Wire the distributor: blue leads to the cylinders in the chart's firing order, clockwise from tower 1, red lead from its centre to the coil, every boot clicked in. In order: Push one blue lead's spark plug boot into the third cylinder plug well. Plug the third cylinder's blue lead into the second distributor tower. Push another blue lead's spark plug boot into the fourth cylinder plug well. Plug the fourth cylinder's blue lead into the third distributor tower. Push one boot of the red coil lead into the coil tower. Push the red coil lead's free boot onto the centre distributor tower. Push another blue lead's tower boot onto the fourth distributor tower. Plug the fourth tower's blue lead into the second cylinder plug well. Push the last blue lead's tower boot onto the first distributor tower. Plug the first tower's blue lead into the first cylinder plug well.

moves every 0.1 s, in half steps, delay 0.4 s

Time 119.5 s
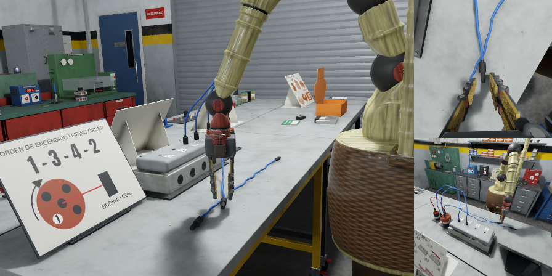C512 R507606525500600501600500492034e556445521

R505500535
R507500539
R506500538
R505500532
R506500525
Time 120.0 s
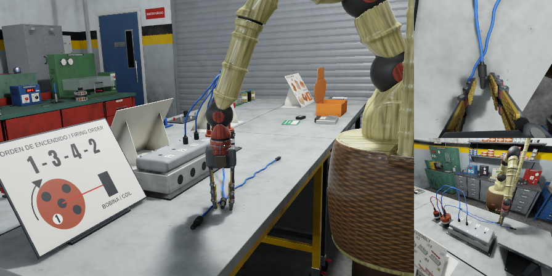C512 R508612529500600500600500492034e554448525

R505502517
hold
hold
hold
R505488504
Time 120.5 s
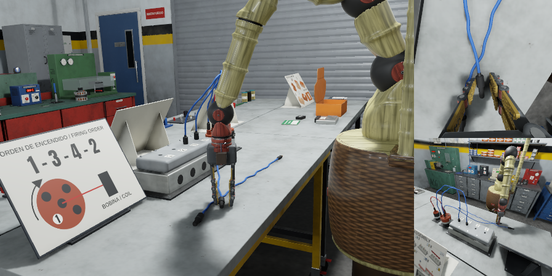C512 R508612536500600500600500492034e555448529

R505472504
R502450501
R501438498
R501440498
R503456500
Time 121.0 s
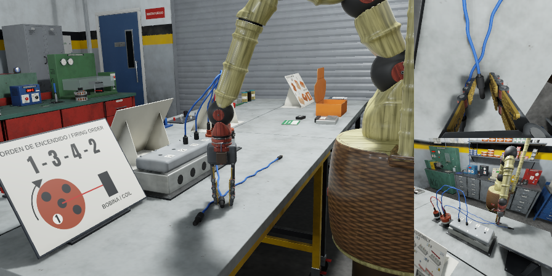C512 R509610537500600500600500492034e556447529

R503476500
hold
hold
R502496501
hold
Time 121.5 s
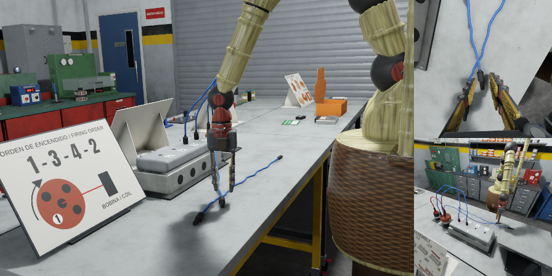C512 R509599536500600500600500492034e562439528

hold
R501510493500492500500
R497526488500486500500
R496546486500486500500
R496554492500490503500
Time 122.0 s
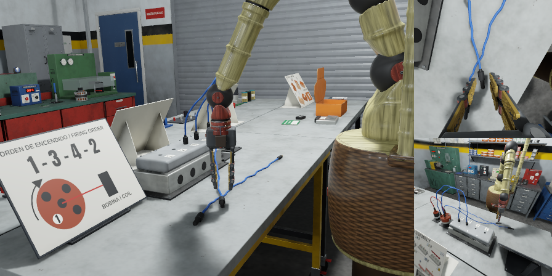C512 R508599536500600500600500492034e562439528

R501548498
R503532505
R503514518
R504506527500500500500
R503502525
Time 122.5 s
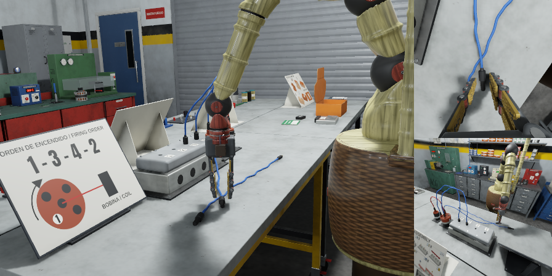C512 R507608534500600500600500501034e556447527

R501502518
R501502511
hold
hold
hold
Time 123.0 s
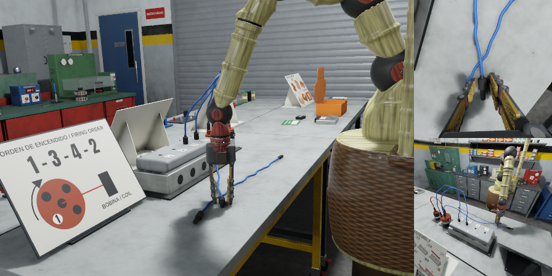C512 R507612538500600500600500501034e554449530

R503502502500500500490
R503502502500500500490
R503502502500500500490
hold
hold
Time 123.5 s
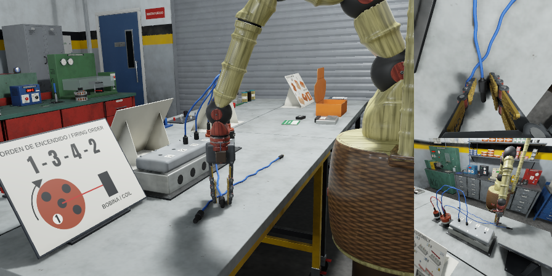C512 R507612539500600500600500501034e554449531

R503502502500500500490
R503502500500500500472
hold
hold
hold
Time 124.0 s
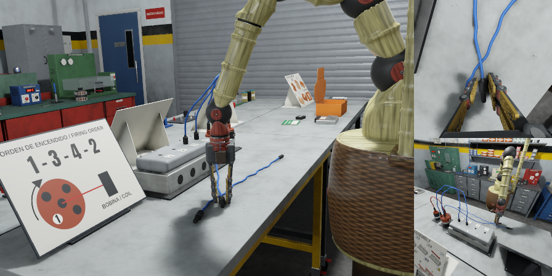C512 R507612539500600500600500501025e554449531

hold
R506500499
hold
hold
hold
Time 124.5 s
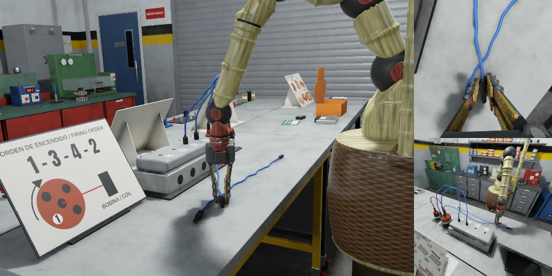C512 R507612539500600500600500501019e554449531

hold
R506490499
R504478501500500500500
R499454504506498502500
R496432512514496501500
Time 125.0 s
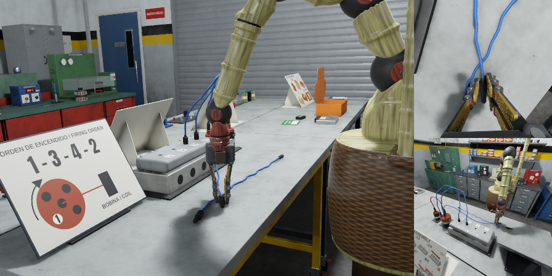C512 R507612539500600500600500501018e554449531

R491410521526492500500
R484394533538490500500
R477382545552486503500
R473376553560484505500
R471374556563482507500
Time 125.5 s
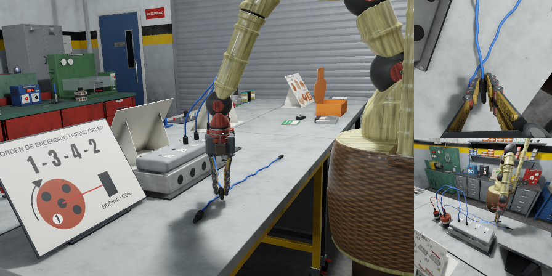C512 R506598542499599511600501505018e561441527

R469374555564482510500
R471374556564482513500
R471374556563484514500
R472376557562484516500
R474378558563482517500
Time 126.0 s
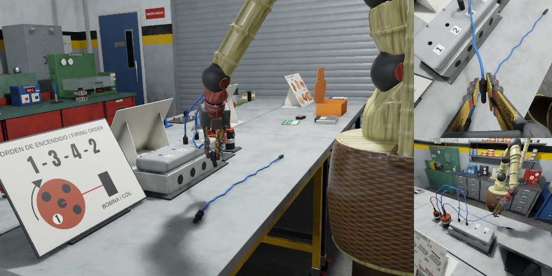C512 R499571553490585552598500518018e574431517

R474382558562482519500
R472392557559484522500
R468424553552486521500
R461468548545486518500
R455528543534490515500
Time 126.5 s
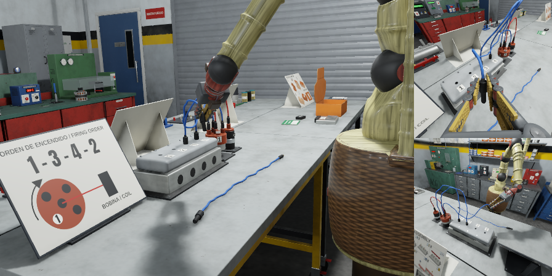C512 R492542567471547583594500533017e581430513

R450574540527492511500
R447606537521492509500e380618522
R447614537517494508500e384622527
R452608544512494507500
R457596550509496505500
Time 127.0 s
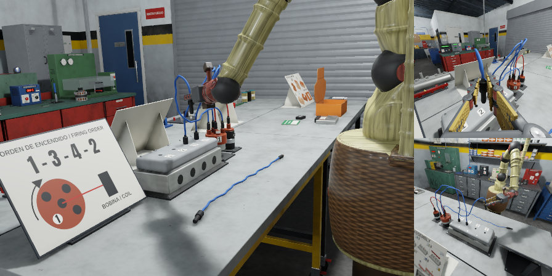C512 R481539579459513590591500542017e568443516

R464568555506496505500
R472546554
R481526543
R489514530
R496506515
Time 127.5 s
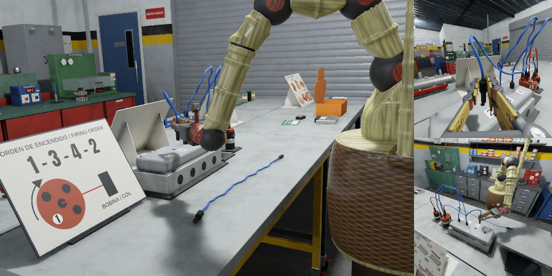C512 R467565592455500590590500545017e547470524

hold
hold
hold
hold
hold
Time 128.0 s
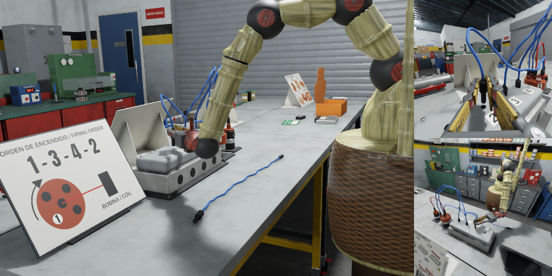C512 R465568597455500589589500545017e545475529

hold
hold
hold
R504500498
R504504498
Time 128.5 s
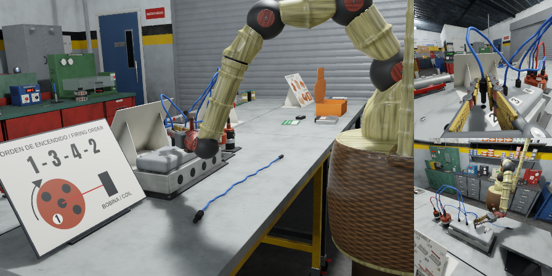C512 R465568597455500589589500545017e545475529

R504508498
R503508500
R504510501
R504510501
R504508501
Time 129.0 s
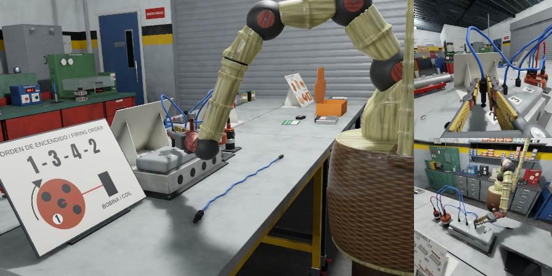C512 R465569596455500589589500545017e545476528

R502506501
R503508502
R503512502
R502512504
R503510502
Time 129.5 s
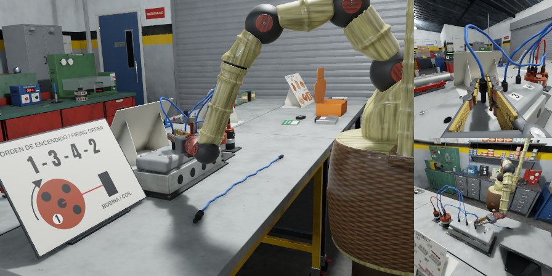C512 R465572596455500589589500545017e544478528

R503510502
R503512502
R503512502
R503512502
R502516504
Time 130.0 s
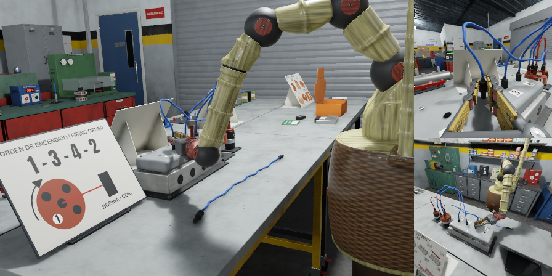C512 R465576596455500589589500545017e543481529

R502518504
R502522504
R503522502
R503520502
R505518504500498500500
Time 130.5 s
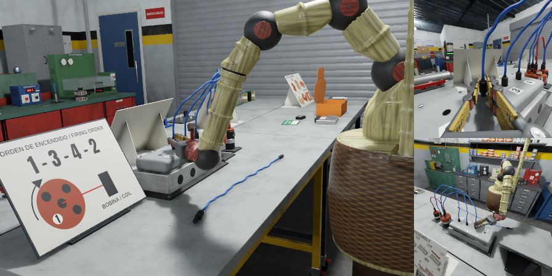C512 R465577596455499589589500545017e542483529

R505518504
R505524504
R505528504
R502498501500500500500
R503498502497500498500
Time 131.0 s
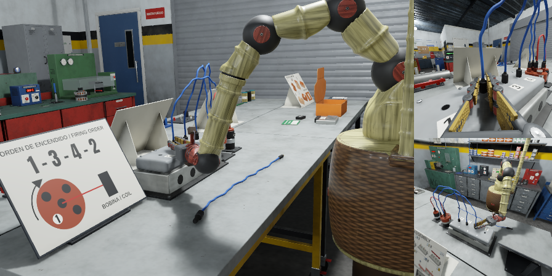C512 R465579596455498589589500545018e541486529

hold
hold
hold
hold
hold
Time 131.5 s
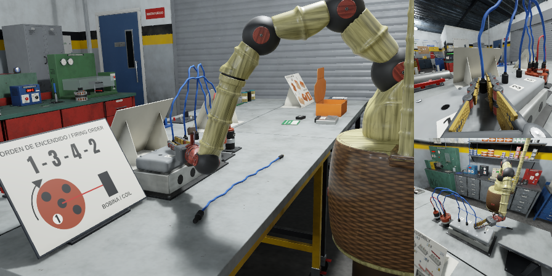C512 R465579596455499589589499545017e541485529

R503496502497500500500
R505492504
hold
R504492501
hold
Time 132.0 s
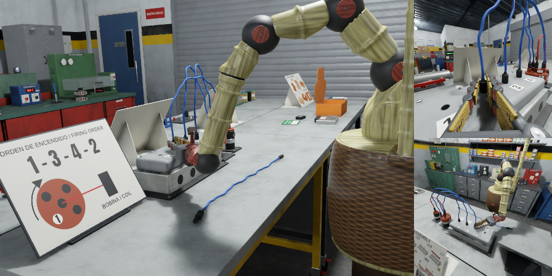C512 R465579596455499589589500545017e541485529

hold
R504494501500500500512
R504496501
hold
hold
R508496496
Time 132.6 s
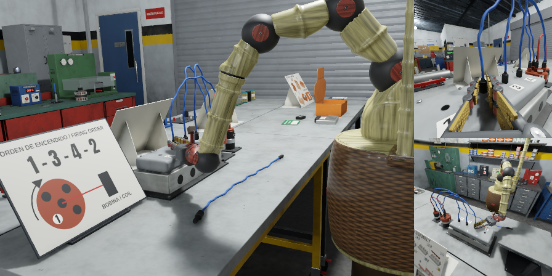C512 R465579596454500589589500546017e541484529

R510496487
R521494468
R531492451498504499500
R551490446494516498500
R566486453490532497500
R584488478483554496500
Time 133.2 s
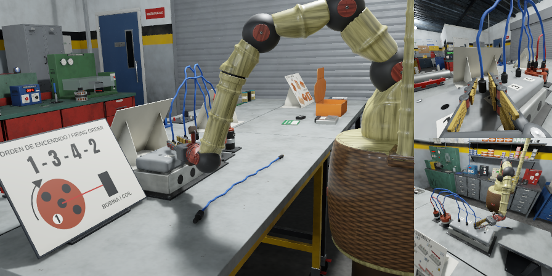C512 R466579595455500589589500545030e542483527

R597492503474572494500
R605496525466588498500
R610498539465596503500
R613500544463598509500
R615500545464598513500
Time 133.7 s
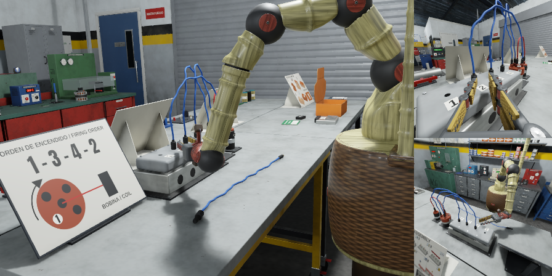C512 R481577585479509597598500521030e543476517

R615496545468600521500
R616496547470600525500
R619496549476600530500
R619496549481598531500
R617500552487598533500
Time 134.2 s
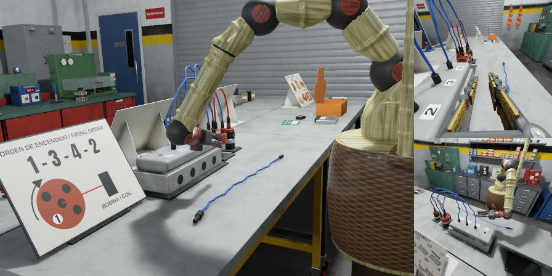C512 R511578596556541572579501438030e542471533

R608500558491598537500
R594504565498598537500
R582506570506598538500
R568512575511598534500
R559512580518596532500
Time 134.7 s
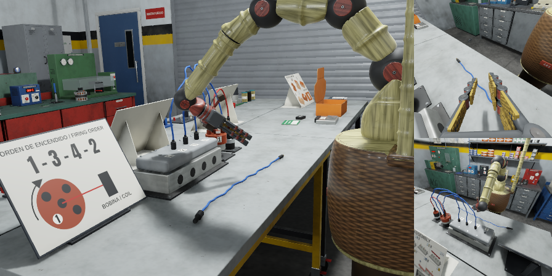C512 R539579608574567506507501400030e556463563

R554514579523596529500
R556514578527594524500
R555514575531594519500
R554514574534594515500
R549514573537596509500
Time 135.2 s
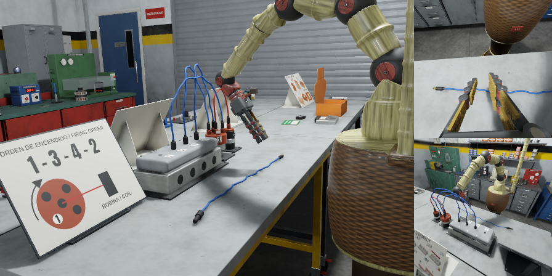C512 R555582627536587466430501429030e581458584

R549516570537594504500
R546520567535590497500
R544526563533584493500
R534536550527568491500
R523542536520550491500
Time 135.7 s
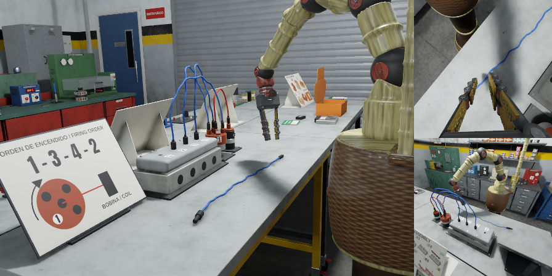C512 R567586645502597475400501496030e601452587

R513540518511528493500
R506532505507512495500
R501516498
hold
hold
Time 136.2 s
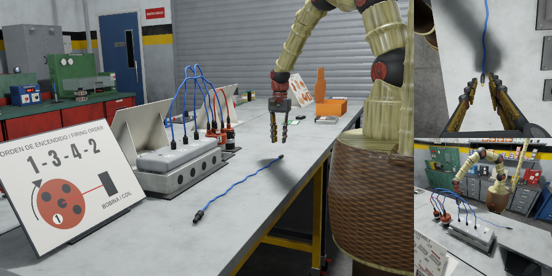C512 R576596659499600498416501555030e605454589

hold
hold
R501498498
hold
R501496496
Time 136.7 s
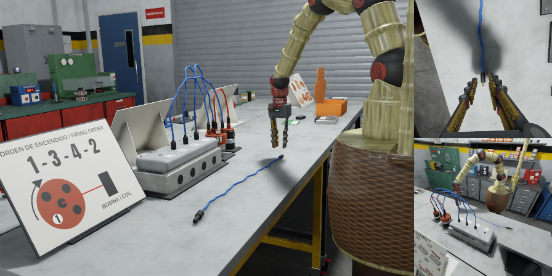C512 R576598659500600500417500556030e604455589

R499496494
hold
hold
hold
R500508497
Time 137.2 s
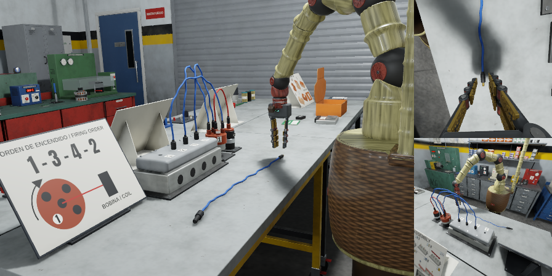C512 R576599659500600500417501555030e604455589

R500522497
R501542496
R501550498502500501500
R502548497
R501534498
R500518497
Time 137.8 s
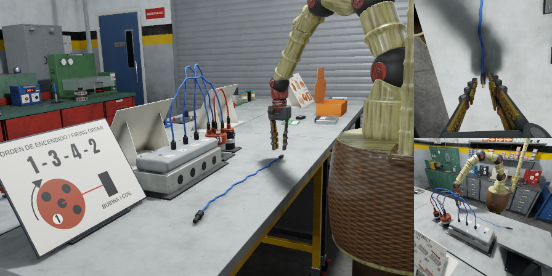C512 R576603659500600500417501555030e603458591

R501508496
R501502496
hold
hold
R501500496500500500490
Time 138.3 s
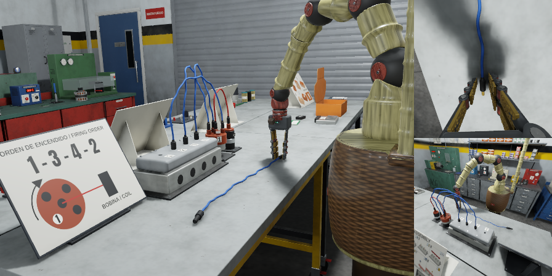C512 R576612659500600500417500555030e602463594

R501500496500500500490e500518500
R501500496500500500490e500518500
Re499514502
hold
R500500497500500500490
R500500497500500500480
hold
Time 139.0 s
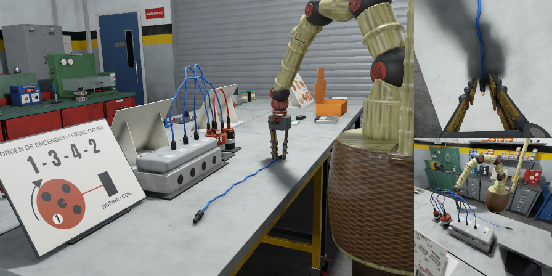C512 R576612659500600500417500555028e602464593

R502498497
hold
hold
R502490497
R500478497499500502500
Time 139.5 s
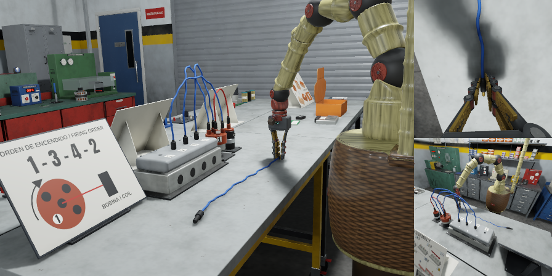C512 R576612659500600500417500555014e602464593

R493460499493502505500
R486446502484506510500
R473440504471514520500
R459440506459520532500
R446442510449526544500
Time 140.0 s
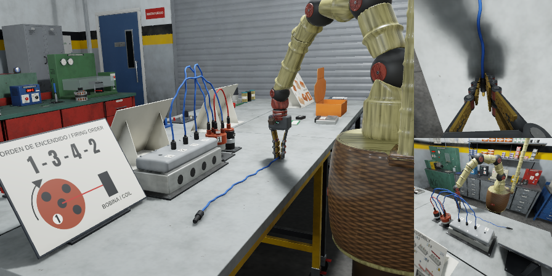C512 R576610659499600500417500555013e603463592

R437444511443528552500
R436448510443530559500
R435450507446532562500
R434448506452536564500
R428444504459544564500
